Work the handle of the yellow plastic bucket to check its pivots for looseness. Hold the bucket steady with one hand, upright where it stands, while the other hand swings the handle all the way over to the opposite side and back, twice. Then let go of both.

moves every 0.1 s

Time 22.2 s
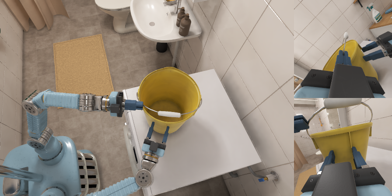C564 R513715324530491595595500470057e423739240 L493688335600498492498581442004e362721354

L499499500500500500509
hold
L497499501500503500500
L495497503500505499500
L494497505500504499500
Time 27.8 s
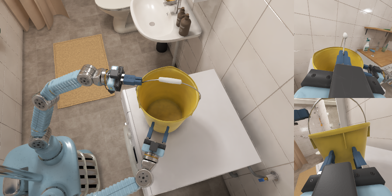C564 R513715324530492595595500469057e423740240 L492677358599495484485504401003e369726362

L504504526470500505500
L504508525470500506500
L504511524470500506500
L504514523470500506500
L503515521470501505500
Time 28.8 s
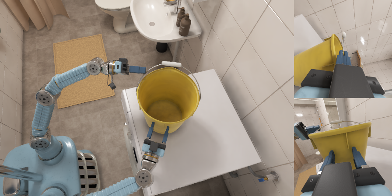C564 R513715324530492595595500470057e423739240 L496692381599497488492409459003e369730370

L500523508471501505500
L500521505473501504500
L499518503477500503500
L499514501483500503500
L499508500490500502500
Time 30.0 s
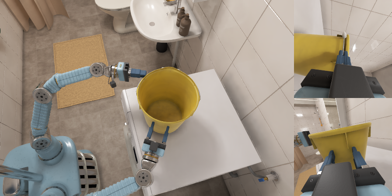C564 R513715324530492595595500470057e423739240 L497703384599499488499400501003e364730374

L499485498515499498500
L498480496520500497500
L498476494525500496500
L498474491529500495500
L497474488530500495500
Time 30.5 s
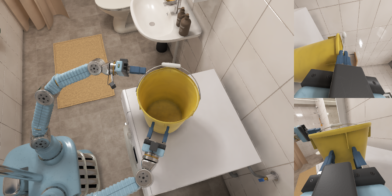C564 R513715324530492595595500470057e423739240 L496693382599498488494408462003e368730371

L497475485530500495500
L497477482530500495500
L497479480530500495500
L496482478530501495500
L496485477530501496500
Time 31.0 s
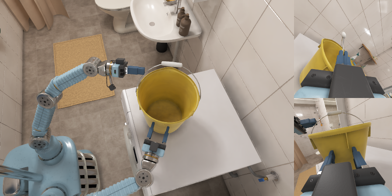C564 R513715324530492595595500470057e423739240 L495683374599496487488437423003e372729366

L496488475531500496500
L496491474531500496500
L496494472530500496500
L496497472530500496500
L496501472531500497500
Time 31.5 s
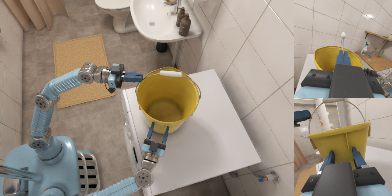C564 R513715324530492595595500470057e423740240 L493677360599495486486495401003e370726362

L496504473530500497500
L496508474530500497500
L497511475531500497500
L497514476531500497500
L497517478531500497500
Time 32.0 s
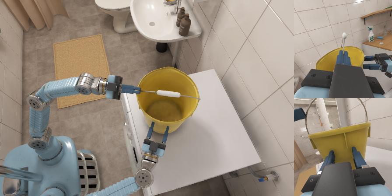C564 R513715324530492595595500470057e423740240 L491679348599495484487544411003e364723361

L496518480530500497500
L496518481530499496500
L497519482530499496500
L497521484530500496500
L497521487530500496500
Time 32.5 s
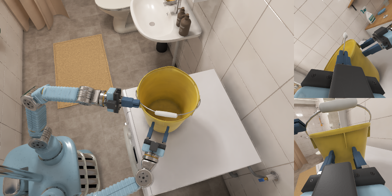C564 R513715324530492595595500470057e423740240 L490690338599498483493585448003e358721360

L497523489530500496500
L497521492527500496500
L498519496523500497500
L499514497517500498500
L499509498511500498500
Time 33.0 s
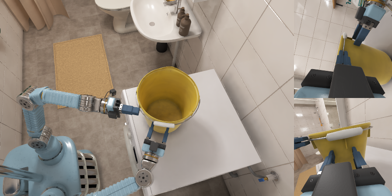C564 R513715324530492595595500470057e423739240 L489702334598499482500600496003e355720360

L498503499505500499500
hold
hold
L499499500500500500500
hold
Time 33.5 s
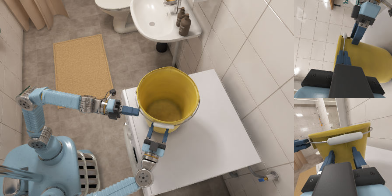C564 R513715324530492595595500470057e423739240 L489703334598499482501600501003e354720360

hold
R499499500 L499498500500500500525
R499501500 L499499500
R499502500
R498502499 L497499499
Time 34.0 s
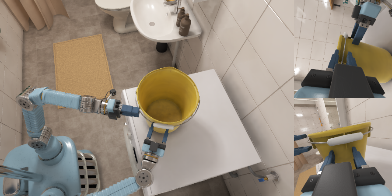C564 R513716324530491595595500470057e423739240 L489703334598500482501600501028e354720360

R498502497 L493498498
R497502493 L488498497
R493501484 L479499495
R489500474500500500519 L470499493500500499533
R485500465 L462498491
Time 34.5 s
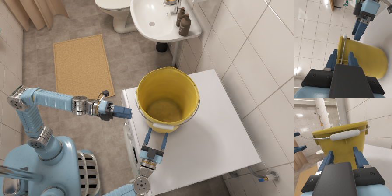C564 R510717316531491595595500469071e419736233 L479703332598499482502600501043e345718359

R484501462500500500530 L461500491500500500540
R485500463 L464501492500500500540
R488500467 L469501493500500500529
R491500477 L477500495
R493499485 L485500496
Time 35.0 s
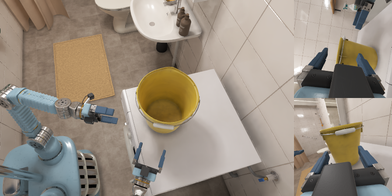C564 R504718300531491595595500469094e410730221 L463703329598499482502600501094e330718360

R496499493 L492499498
hold
hold
hold
hold
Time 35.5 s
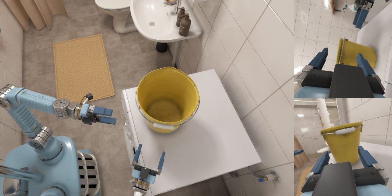C564 R503718298531491595595500469094e409729220 L462704328598499482501600501094e328718361

hold
hold
hold
hold
hold
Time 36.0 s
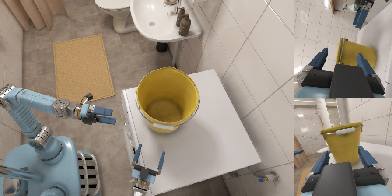C564 R503718298531491595595500469094e409729220 L462704328598499482501600501094e328718361

done
